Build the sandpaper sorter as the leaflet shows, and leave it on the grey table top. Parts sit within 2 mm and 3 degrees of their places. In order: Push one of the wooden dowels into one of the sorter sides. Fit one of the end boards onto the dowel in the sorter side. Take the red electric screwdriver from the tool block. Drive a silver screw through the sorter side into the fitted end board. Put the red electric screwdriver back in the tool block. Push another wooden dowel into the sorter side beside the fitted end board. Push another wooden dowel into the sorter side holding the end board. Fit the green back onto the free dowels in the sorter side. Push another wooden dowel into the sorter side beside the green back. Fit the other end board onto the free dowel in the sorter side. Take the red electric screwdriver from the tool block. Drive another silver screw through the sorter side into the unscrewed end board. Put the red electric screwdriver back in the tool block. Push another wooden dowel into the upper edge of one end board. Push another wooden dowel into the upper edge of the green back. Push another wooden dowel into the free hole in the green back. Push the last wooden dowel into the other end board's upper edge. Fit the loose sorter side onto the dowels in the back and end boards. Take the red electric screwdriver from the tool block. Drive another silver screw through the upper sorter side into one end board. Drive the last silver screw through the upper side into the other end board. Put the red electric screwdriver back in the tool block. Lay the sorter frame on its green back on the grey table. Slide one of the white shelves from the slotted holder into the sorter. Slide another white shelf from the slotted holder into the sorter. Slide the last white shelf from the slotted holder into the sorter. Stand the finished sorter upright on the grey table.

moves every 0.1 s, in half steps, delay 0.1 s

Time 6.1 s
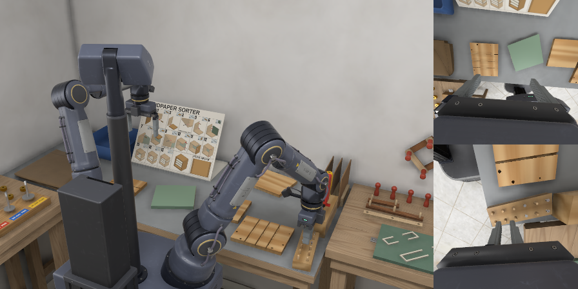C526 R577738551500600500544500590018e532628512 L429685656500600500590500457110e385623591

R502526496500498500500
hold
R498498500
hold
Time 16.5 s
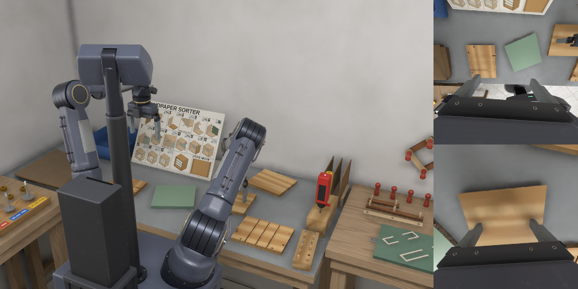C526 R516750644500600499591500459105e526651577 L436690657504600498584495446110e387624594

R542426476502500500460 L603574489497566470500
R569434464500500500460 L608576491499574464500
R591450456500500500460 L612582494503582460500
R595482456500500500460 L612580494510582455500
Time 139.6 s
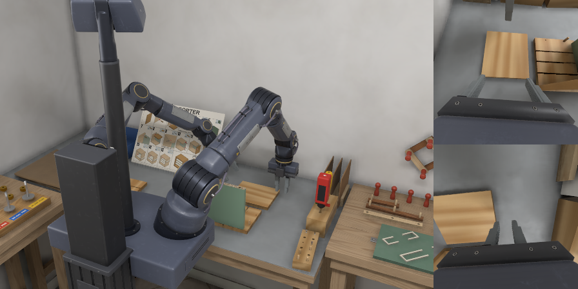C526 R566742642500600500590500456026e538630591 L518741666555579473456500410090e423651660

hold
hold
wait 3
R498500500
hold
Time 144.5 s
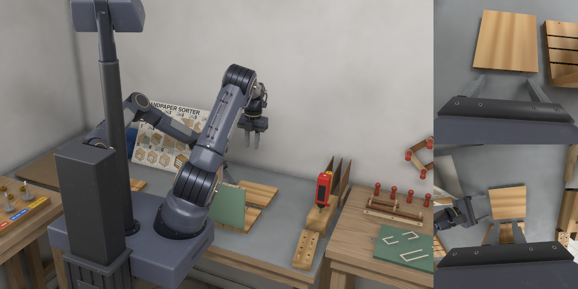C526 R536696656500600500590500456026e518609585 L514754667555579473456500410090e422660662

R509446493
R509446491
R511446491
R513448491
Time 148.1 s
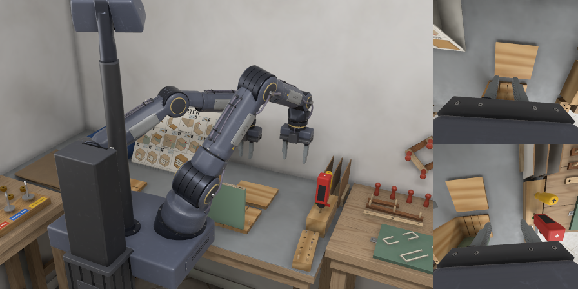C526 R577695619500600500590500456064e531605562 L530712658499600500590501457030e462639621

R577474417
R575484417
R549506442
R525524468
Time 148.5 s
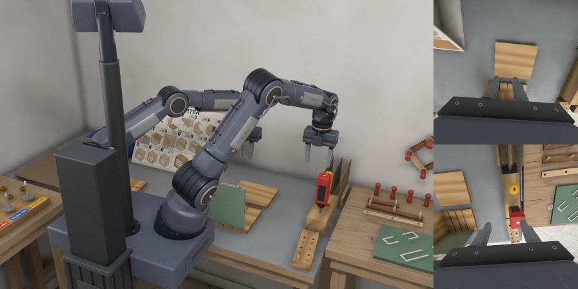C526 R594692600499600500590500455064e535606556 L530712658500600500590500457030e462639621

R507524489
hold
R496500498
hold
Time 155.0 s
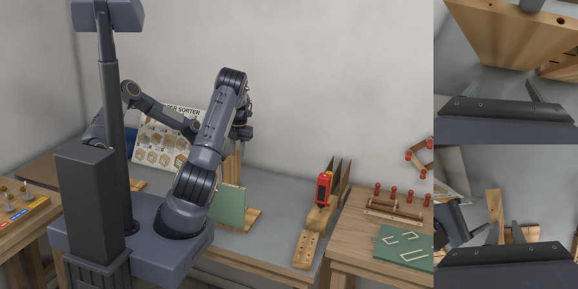C526 R522712663499600500590500456026e512615596 L499733675548585478478487403075e414641659

R524462476 L423398533480436544460
R550454452500500498538 L432394528482428546463
R578454429 L469390511486420547500
R591458418 L511400489490418545500
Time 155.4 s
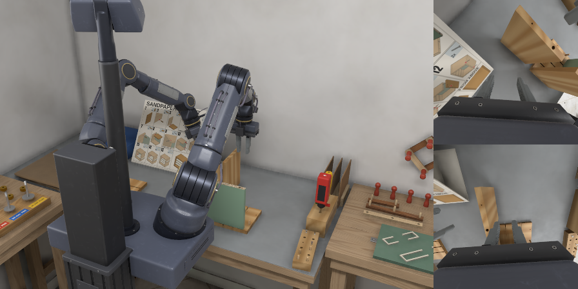C526 R532704654500600500590500456036e516609586 L488714680530594486530477407045e417619645

R599462411 L559434467496418543500
R597468411 L592476450501422538500
R599470411 L610504442505428534500
R597470413 L604516447506438526500
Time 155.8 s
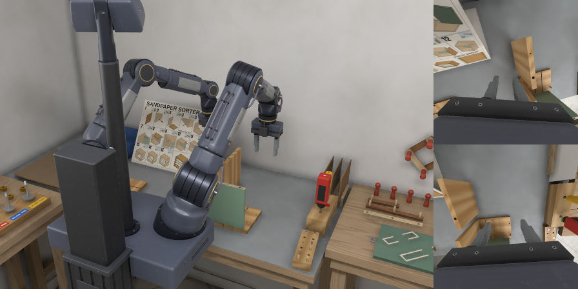C526 R553697636500600500590500456064e523604572 L505706671507600496580492440030e441619630

R597472411 L573528462505460516500
R597474411 L538534479505480508500
R597476411 L511522493502492502500
R597480411 L502506498
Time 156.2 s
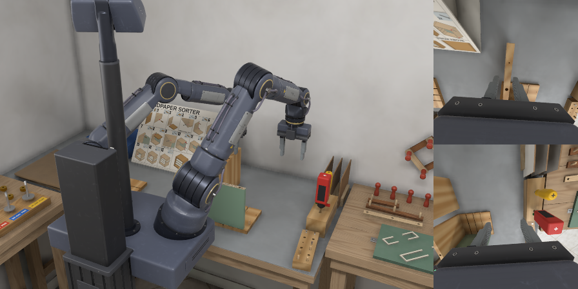C526 R575692617500600500590500456064e528603561 L516712665499600500591501458030e453628625

R597488411500502500500
R589498418
R563516440
R531530467
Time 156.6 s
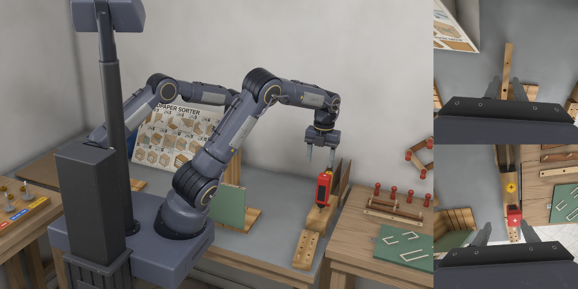C526 R594693599499600500590501456064e534606557 L516712665500600500590500457030e453628625

R509524489
hold
hold
hold
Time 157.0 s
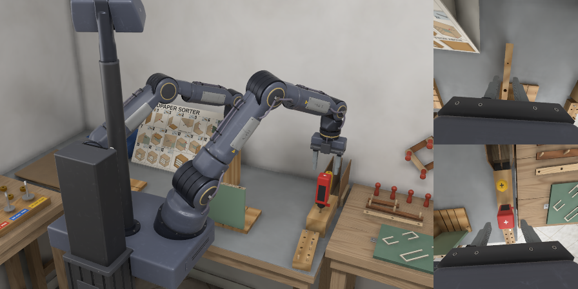C526 R595695599500600500590500456064e535607557 L516712665500600500590500457030e453628625

hold
L496524496
L496552494
L497570494
R498498498 L498572498
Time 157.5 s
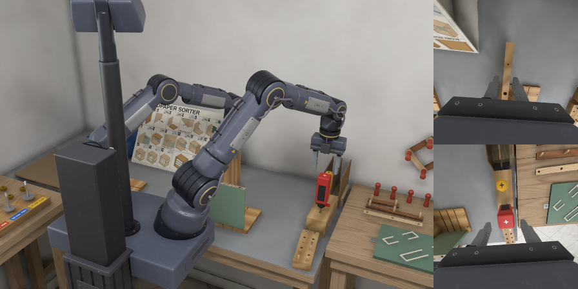C526 R595695599500600500590500456064e535607557 L516719665500600500590500457030e455632626

L496564500
L496552500
L498538498
L498528498
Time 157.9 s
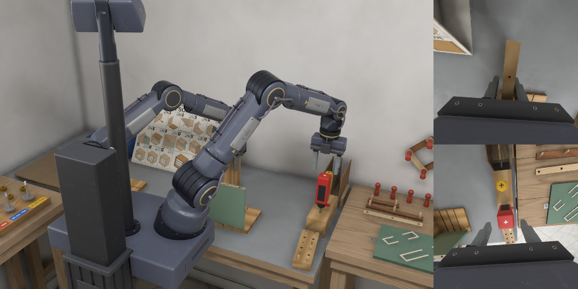C526 R595695599500600500590500456064e535607557 L516732665499600500590500457030e457637628

L498514498
hold
L496504498500500500470
hold
hold
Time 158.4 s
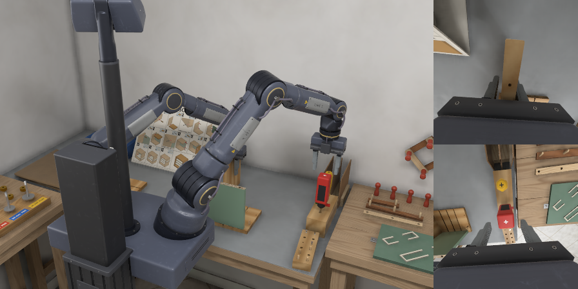C526 R595695599500600500590500456064e535607558 L516734665500600500590500457030e458638628

hold
hold
hold
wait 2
R496526498 L496488498
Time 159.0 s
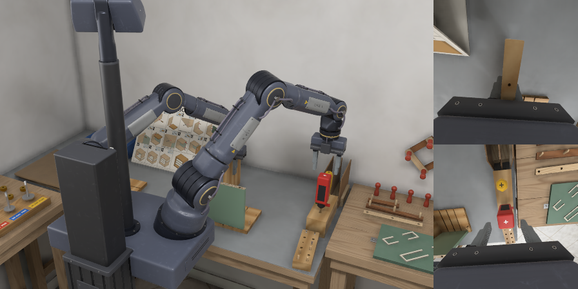C526 R595695599500600500590500456064e535607558 L516734665500600500590500457015e458638628

R496554498500498500500 L496472498
R498570498 L498462500
R496572498500498502500 L498462500
R496568498 L496476498
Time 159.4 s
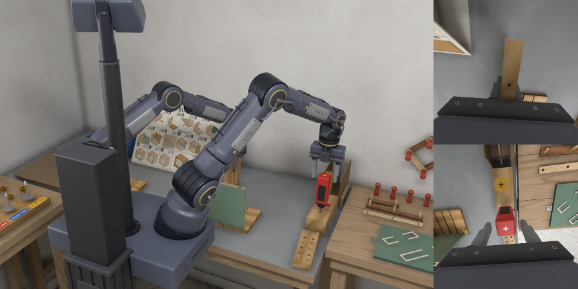C526 R595707599499600500590500456064e539611561 L516729665500600500590500457015e456635627

R496560498
R496544498
R498528498 L498496500
R498512498
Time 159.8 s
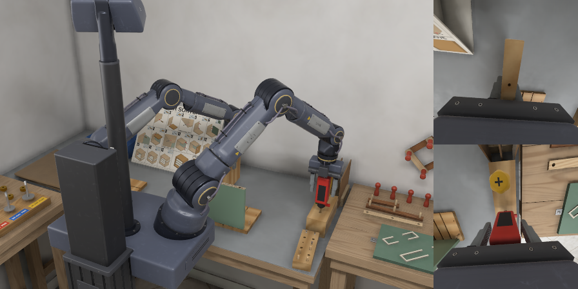C526 R595720599499600500590501457064e542615563 L516728665500600500590500457015e456634627

hold
hold
R496498500500500500460
R498498500500500500460
R498498498500500500460
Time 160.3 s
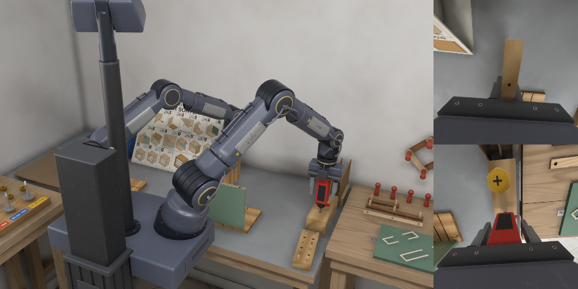C526 R595720599498600500590501457064e543615563 L516728665500600500590500457015e456634627

hold
hold
R498498500500500500460
R496498500500500500460
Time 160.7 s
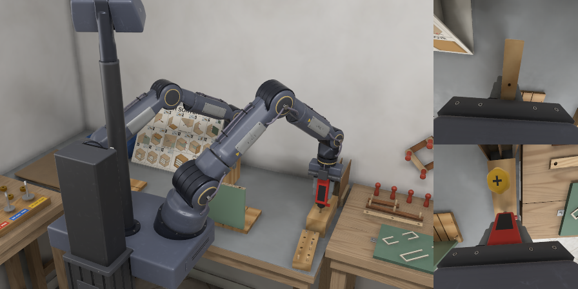C526 R595720598498600500590501457042e543615563 L516728665500600500590500457015e456634627

R496498500500500500490
R496492498500500500490
R498464498500500500490
R498428500
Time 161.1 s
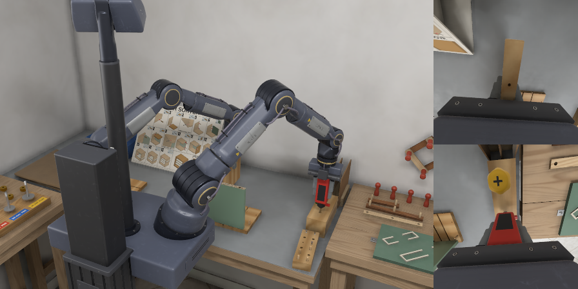C526 R595718599498600499590501457042e542614563 L516728665500600500590500457015e456634627

R498404500
R494400495
R471418468
R447448442500500498500 L498498498
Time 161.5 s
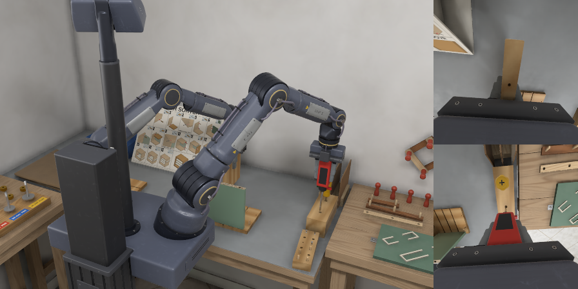C526 R593699596499600499590501457042e535606556 L516728665500600500590500457015e456634627

R434492431
R438526435
R458544457500502500500
R483540483
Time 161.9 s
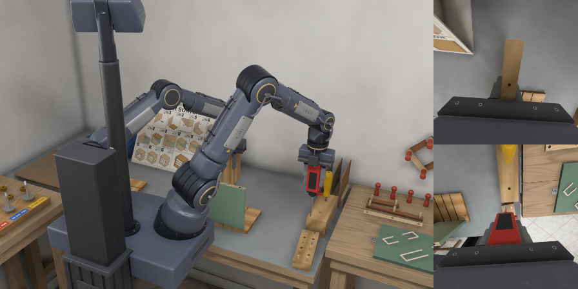C526 R581704583500600500590500456042e528600546 L516728665500600500590500457015e456635627

R494524495500500500500
hold
hold
hold
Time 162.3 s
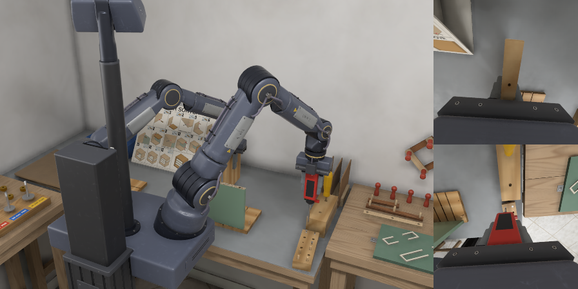C526 R581706583500600500590500456042e529601547 L516728665500600500590500457015e456634627

hold
hold
R496512496
R493524493498498500500
R493526493
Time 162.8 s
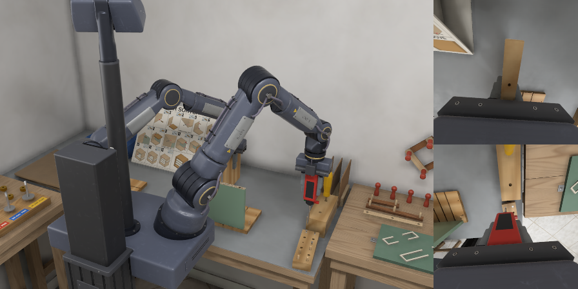C526 R581709582499600499590500457042e530601548 L516728665500600500590500457015e456634627

R496518496
R498514498
R496512498
R496512498
